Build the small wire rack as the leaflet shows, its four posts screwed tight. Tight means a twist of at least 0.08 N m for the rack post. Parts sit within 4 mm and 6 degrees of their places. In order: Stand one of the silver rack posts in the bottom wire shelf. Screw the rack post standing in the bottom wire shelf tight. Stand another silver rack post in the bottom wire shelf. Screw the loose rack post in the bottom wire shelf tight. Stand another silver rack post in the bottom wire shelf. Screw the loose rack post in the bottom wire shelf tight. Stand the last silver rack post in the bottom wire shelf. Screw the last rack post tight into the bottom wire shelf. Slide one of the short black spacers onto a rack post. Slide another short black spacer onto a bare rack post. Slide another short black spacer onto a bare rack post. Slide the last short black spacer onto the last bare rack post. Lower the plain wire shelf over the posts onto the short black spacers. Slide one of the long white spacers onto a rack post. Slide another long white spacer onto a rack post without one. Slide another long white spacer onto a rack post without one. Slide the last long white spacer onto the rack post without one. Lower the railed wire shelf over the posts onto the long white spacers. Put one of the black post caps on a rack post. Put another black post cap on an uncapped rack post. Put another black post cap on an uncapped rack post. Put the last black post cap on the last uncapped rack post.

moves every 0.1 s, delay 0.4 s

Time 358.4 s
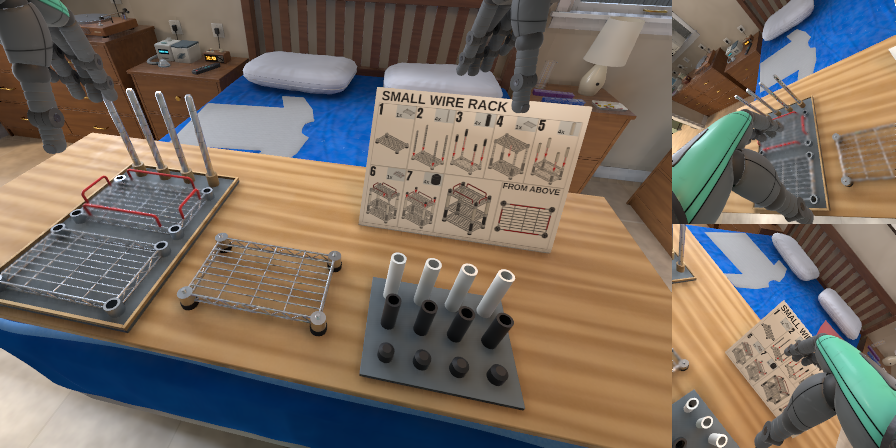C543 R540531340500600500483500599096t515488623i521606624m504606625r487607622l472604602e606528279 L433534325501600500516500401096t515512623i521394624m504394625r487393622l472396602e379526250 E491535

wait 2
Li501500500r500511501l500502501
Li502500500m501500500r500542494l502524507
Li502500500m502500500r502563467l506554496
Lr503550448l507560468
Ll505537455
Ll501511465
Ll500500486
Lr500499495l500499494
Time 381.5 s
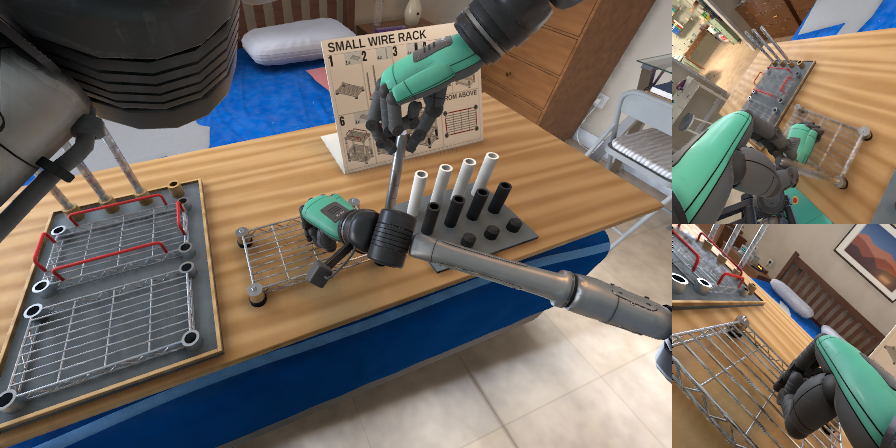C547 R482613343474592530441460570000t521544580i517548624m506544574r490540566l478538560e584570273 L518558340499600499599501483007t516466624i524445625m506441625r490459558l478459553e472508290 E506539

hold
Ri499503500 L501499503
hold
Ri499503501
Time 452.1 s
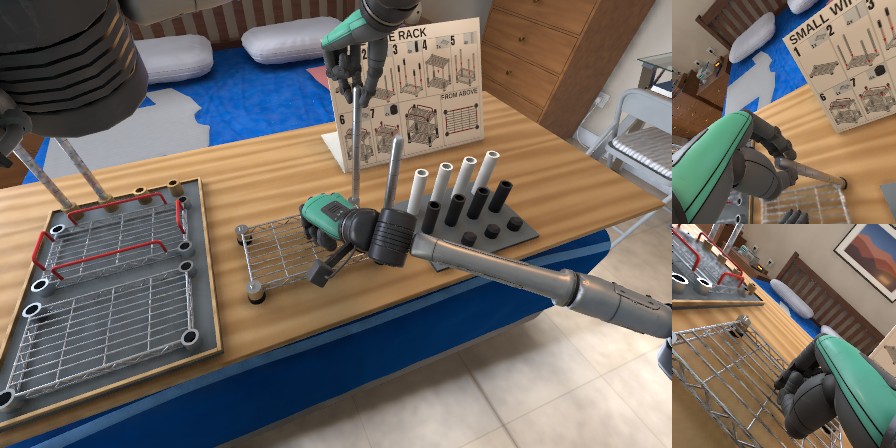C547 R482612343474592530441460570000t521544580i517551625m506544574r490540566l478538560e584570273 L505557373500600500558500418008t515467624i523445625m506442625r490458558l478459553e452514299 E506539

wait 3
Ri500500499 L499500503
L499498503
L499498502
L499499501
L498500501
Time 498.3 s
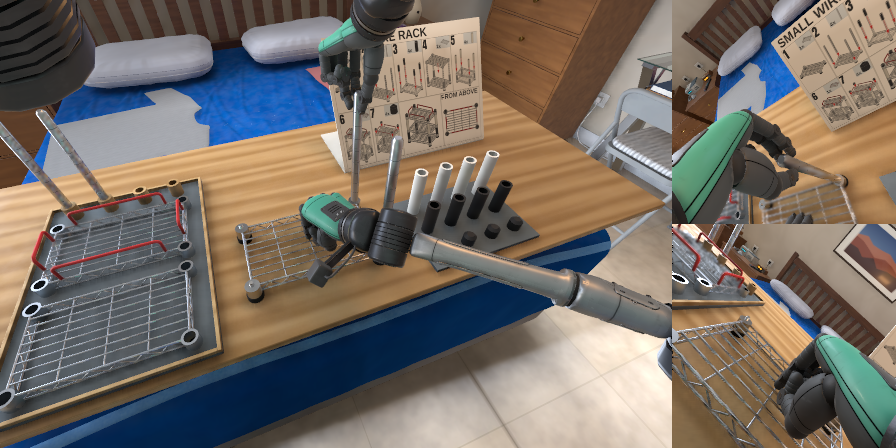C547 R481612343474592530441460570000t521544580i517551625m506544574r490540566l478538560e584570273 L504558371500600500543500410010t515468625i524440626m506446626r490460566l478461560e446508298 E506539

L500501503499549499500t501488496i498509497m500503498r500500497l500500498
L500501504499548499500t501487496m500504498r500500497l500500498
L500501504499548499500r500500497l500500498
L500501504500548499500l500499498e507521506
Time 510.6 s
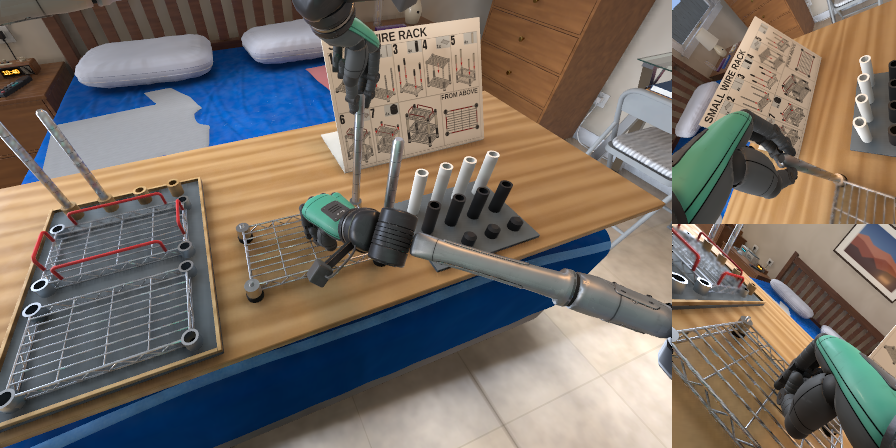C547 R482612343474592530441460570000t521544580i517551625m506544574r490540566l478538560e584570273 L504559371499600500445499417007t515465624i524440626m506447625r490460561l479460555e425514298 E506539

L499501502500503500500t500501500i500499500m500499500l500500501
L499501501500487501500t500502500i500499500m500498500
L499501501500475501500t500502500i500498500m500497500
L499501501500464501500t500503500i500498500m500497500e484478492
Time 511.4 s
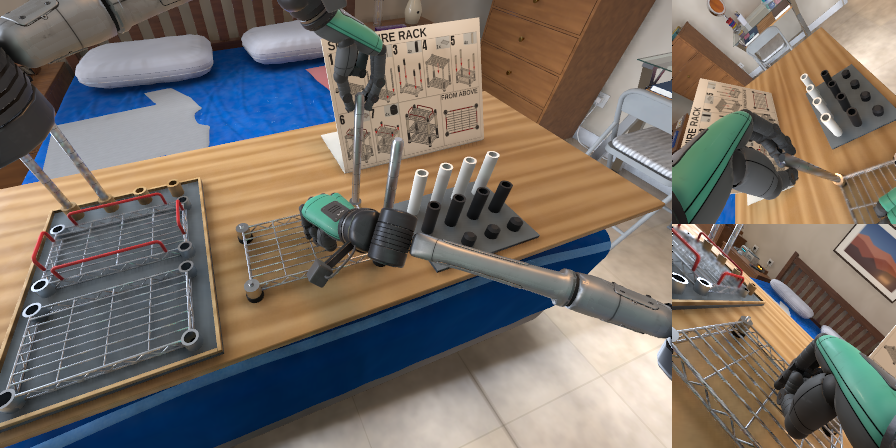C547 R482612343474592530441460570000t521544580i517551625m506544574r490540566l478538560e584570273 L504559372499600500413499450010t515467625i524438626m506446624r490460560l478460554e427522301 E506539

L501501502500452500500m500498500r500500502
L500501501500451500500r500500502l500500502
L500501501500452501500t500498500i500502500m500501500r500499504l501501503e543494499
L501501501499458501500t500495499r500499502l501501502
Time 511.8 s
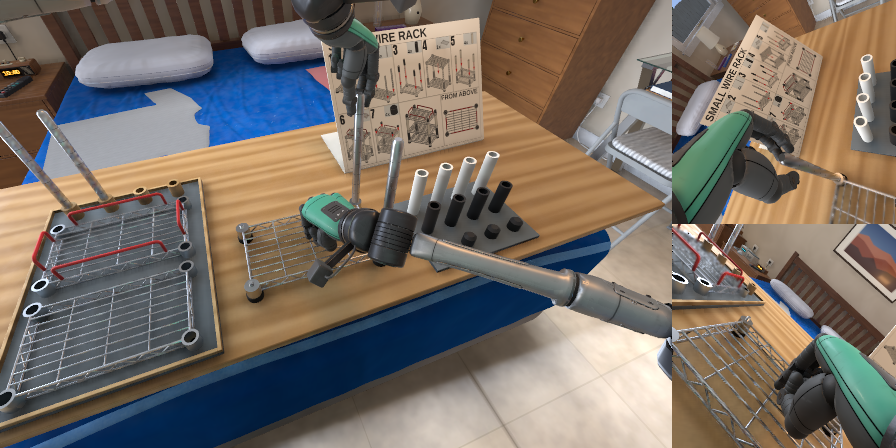C547 R482612343474592530441460570000t521544580i517551625m506544574r490540566l478538560e584570273 L504559371499600500460500408021t515472625i523434626m506437625r491460561l478460556e426511298 E506539

L501501501499467501500t500499500i500501500r500500502
L501502501499478500500
L500502502500487500500
hold
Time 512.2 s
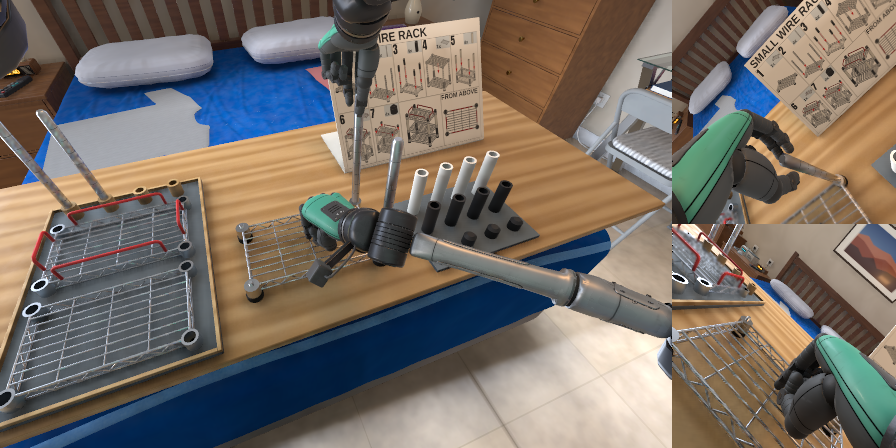C547 R482612343474592530441460570000t521544580i517551625m506544574r490540566l478538560e584570273 L504559371500600500525500403021t515472625i524435625m506435625r491460564l478460558e440506297 E506539

hold
hold
L500501501t500495500i500504500m500504500
L500501501499501500500
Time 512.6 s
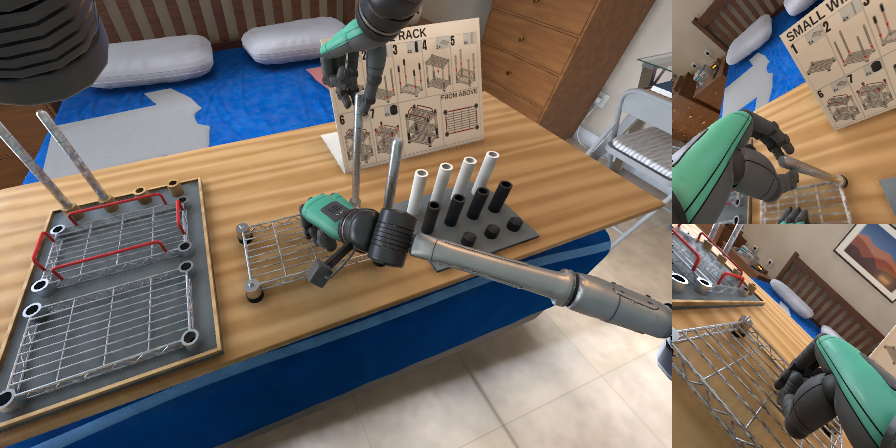C547 R481612343474592530441460570000t521544580i517551625m506544574r490540566l478538560e584570273 L504559371500600500557500418019t515470624i524436625m506436625r491460566l479461559e451507297 E506539

L500501501t500495500i500504500m500504500
L500501502500502500500t500499500i500505500m500505500
L500502502500504500500i500499500
L499501502500508500500m500505500
L499501502500516500500t500500499i500499499m500505500e483494500
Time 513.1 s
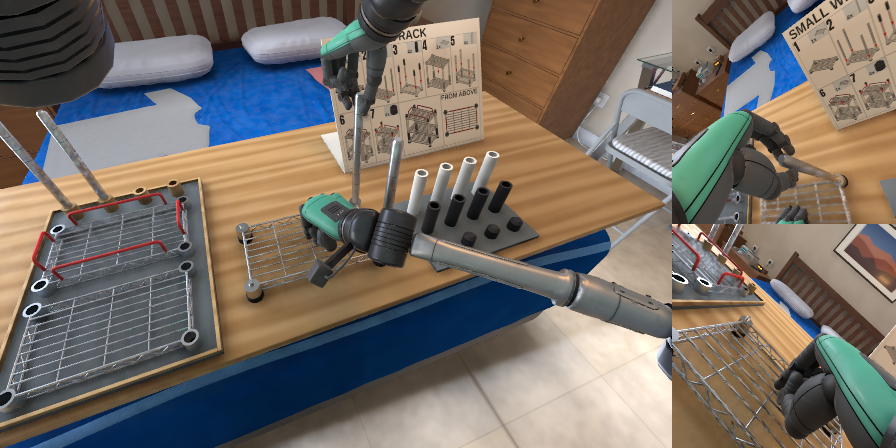C547 R482612343474592530441460570000t521544580i517551625m506544574r490540566l478538560e584570273 L504559371500600500557500418013t515467625i524439625m506439625r491460566l479461559e451507297 E506539

L499501502500525500500t500495499i500503500m500501500
L499501503499536499500t501491498i499505499m500501498r499499498l500500498
L499502503499544499500t500493498r500500497e459503501
Ri501498499 L499502503500548499500t500493498i499505498r500500497l501500497
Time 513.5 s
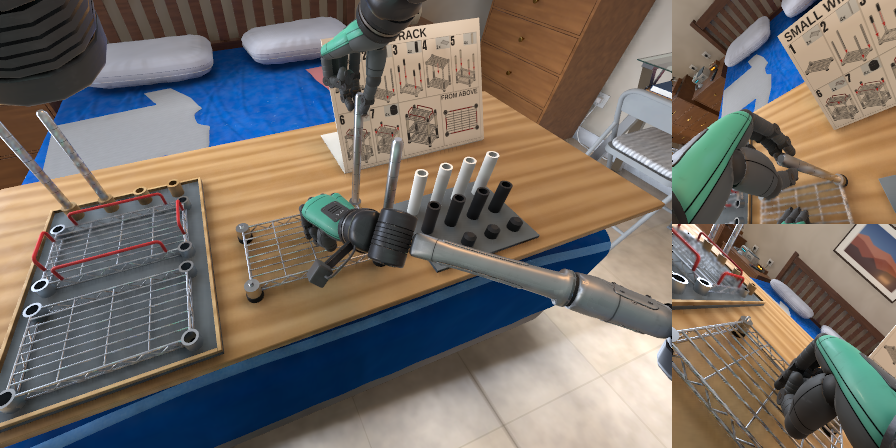C547 R482612343474592530441460570000t521544580i517551625m506544574r490540566l478538560e584570273 L504559371500600500553500415010t515467625i524439625m506444625r491460566l479461559e449507297 E506539

L500501503500548499500t500492497i499506498m500502499r500500497
L500501503499548499500t500491497r500500497l501499498e474518502
L500501503499549499500t501490497i499507498m500503499r500500497l500500498
L500501503500549499500t501489497i499508498m500504499r500500497l500500498
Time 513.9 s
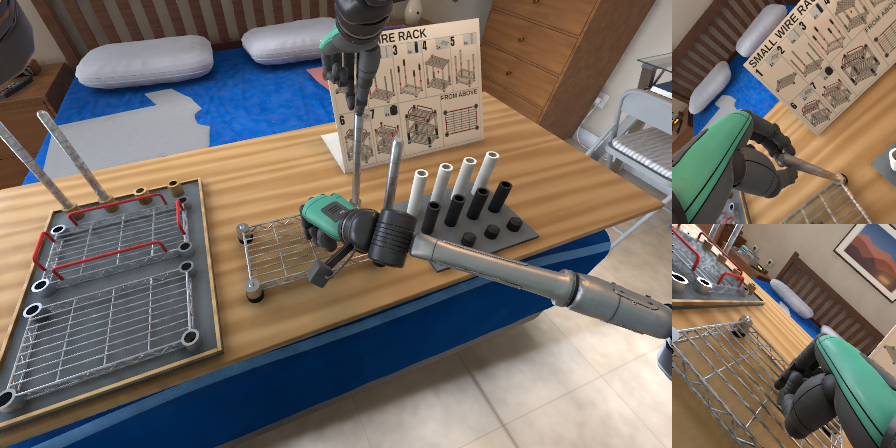C547 R482612343474592530441460570000t521544580i517551625m506544574r490540566l478538560e584570273 L504559371500600499509499400007t515465624i524439626m506446624r490460564l479461558e436506298 E506539

Ri500499499 L500501504500548499500r500500497l500500498
Ri500499499 L500501503500542500500t501488496l500499498
L500501503500533500500t500491497i499506498m499502498
Lt500497499i500502499m500501499r500500501l500500501
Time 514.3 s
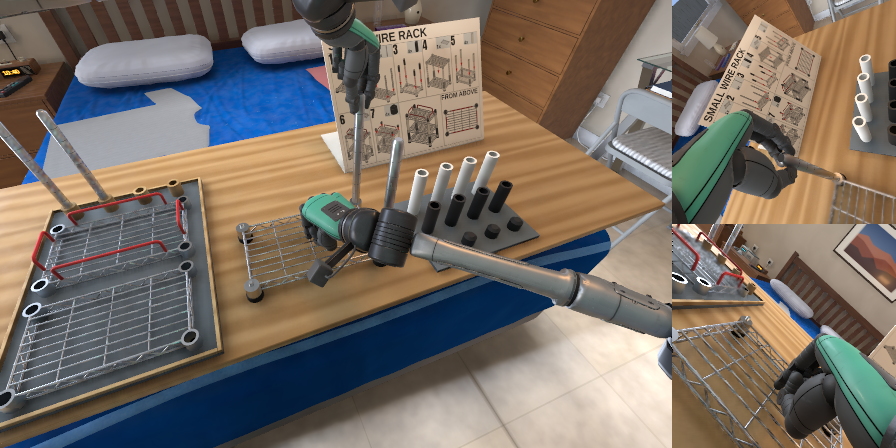C547 R482612343474592530441460570000t521544580i517551625m506544574r490540566l478538560e584570273 L504559371499600499444499417007t515464624i524439625m506446624r490460561l479460555e425513298 E506539

L499501502500502500500t500501500i500499500m500499500
L499501501500487500500t500501500i500499500m501498501e489492497
L499501501500476500500t500502500i499498500m500497500
L499501501500464500500t500503500i499498500m500497500
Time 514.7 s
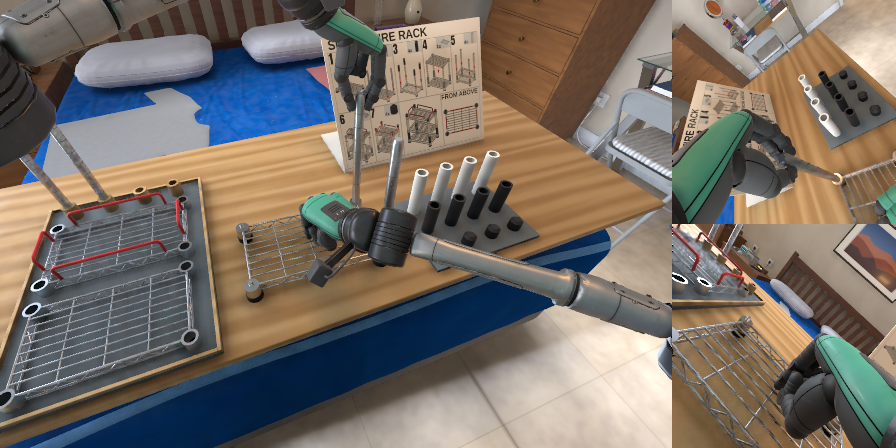C547 R482612343474592530441460570000t521544580i517550625m506544574r490540566l478538560e584570273 L505559372499600500408499461006t516464624i524440626m506446624r491460558l479460552e429523301 E506539

L500501500500456501500t500506500i500495500m500492500r500500501l500501501
L500501500500453501500t500504500i500496500m500492501r500500502l500501502e502470492
L500501500500452500500i500499500l501501503
L500501501500452500500t500501500r500500502l500500502e523474495
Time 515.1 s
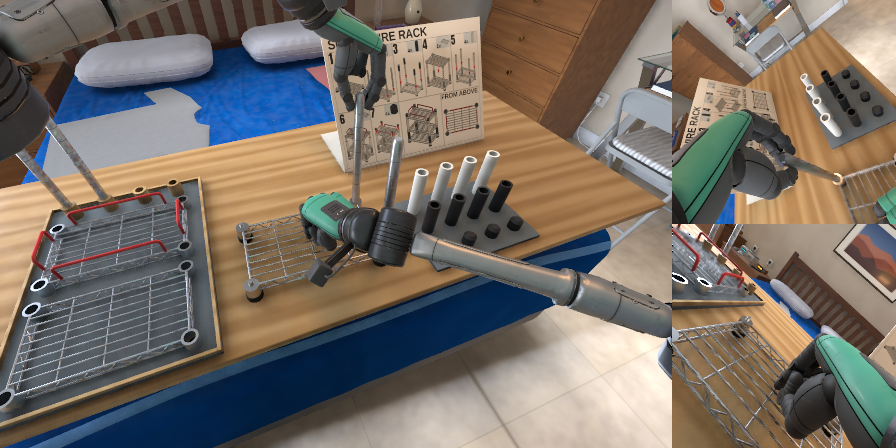C547 R482612343474592530441460570000t521544580i517550625m506544574r490540566l478538560e584570273 L504559372500600500414499450010t515466624i524438626m507444625r491460559l479460554e427520300 E506539

Ri500500499 L500503501500451500500m500499500r500500502l500500502
L501502502500451501500l500500502
L501500502500453501500t500499500i500502500m500501500r499500504l500500503e544493499
L501501501500459501500t500495499i500504499m500503499r499499502l500499501
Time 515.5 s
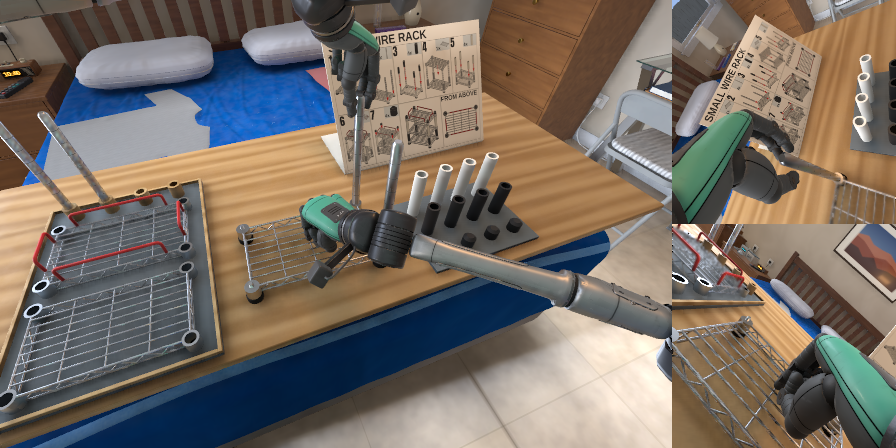C547 R482613344474592530441460570000t521544580i517550625m506544574r490540566l478538560e584570273 L504559371499600500460499409021t515471624i524433626m507436625r491460561l479461556e426511298 E506539

L501500501500466501500t500499500i500501500m500501500r500499502l500500501
L501502501499477500500r500500501
L500502502499487500500i500499500
hold
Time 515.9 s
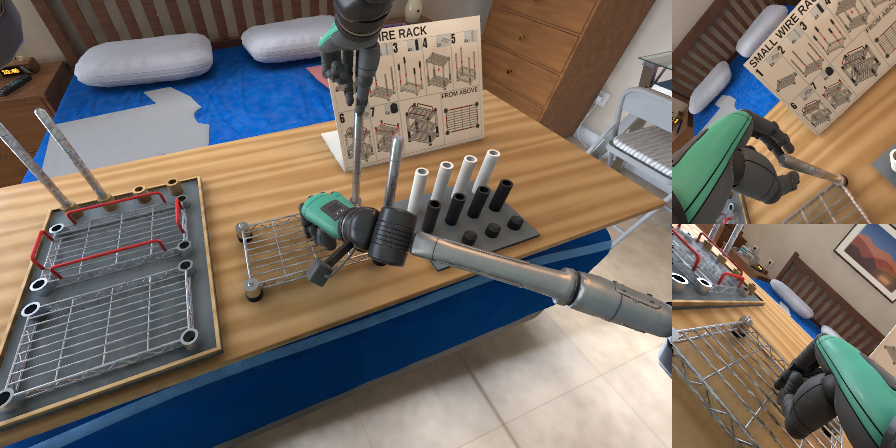C547 R481612343474592530441460570000t521544580i517551625m506544574r490540566l478538560e584570273 L504559371500600500525500403021t515471624i524435626m507435625r490460564l479461558e440505297 E506539

hold
hold
L500501501t500495500i500505500m500505500
L501501501500501500500
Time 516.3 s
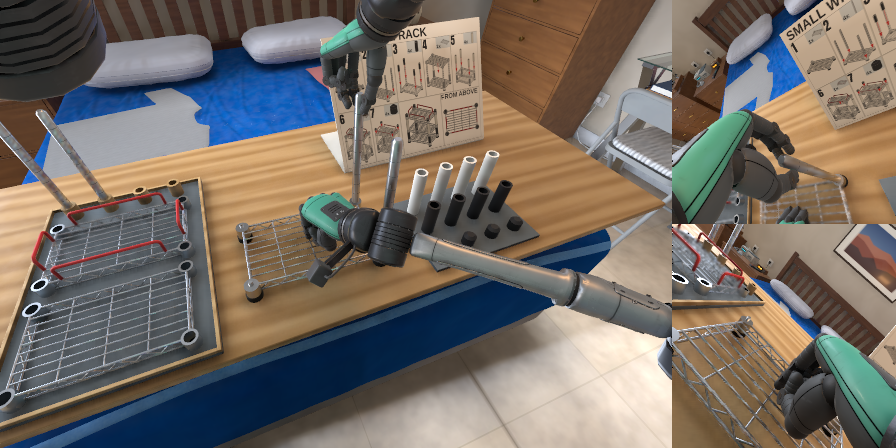C547 R481612343474592530441460570000t521544580i517551625m506544574r490540566l478538560e584570273 L504559371500600500557500418018t515470624i524436626m507436625r490460566l478461559e451507297 E506539

Li500505500m500505500
Ri500499499 L500501502500502500500t500501500i500501500m500505500
L500501502500504500500t500501500m500505500
L500501502500508500500m500505500
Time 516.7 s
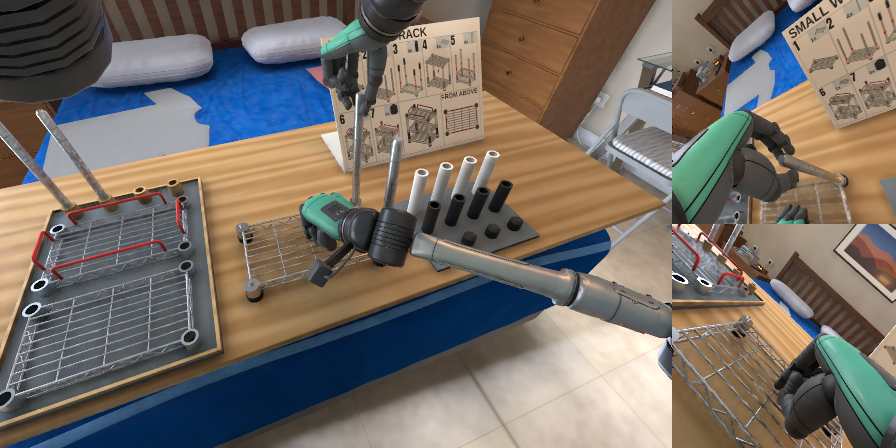C547 R482612343474592530441460570000t521544580i517551625m506544574r490540566l478538560e584570273 L504559370500600500558500418014t515468624i524439625m507439625r490460566l478461559e452507297 E506539

L499501502499516500500t500499500i500502500m500501500
L499501502499525500500t500495499i499504499m499502499r500500499e474493499
L499502502499536499500t501493498m499502498r500500497l501499498
L499502502500544499500i499504498
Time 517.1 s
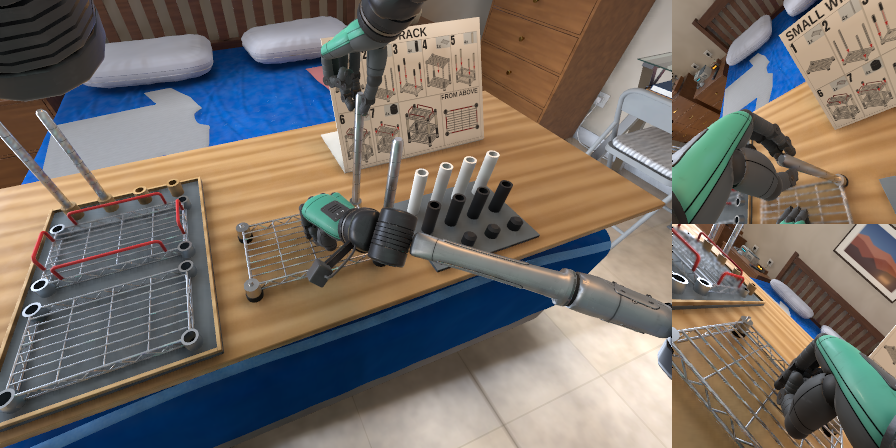C547 R482612343474592530441460570000t521544580i517551625m506544574r490540566l478538560e584570273 L505559370500600500554500416010t515468624i524440626m507445626r490460566l478461559e451506297 E506539

L499501503500548499500t500493498i499505498m500502499r500500497l501499497e457509501
L499501503500549499500t500493498i499506498r500500497
L500501503499549499500t500492498i499507498m500503499r500500497l500500498
L500501503499548499500t500490497i499508497r500500497l500500498
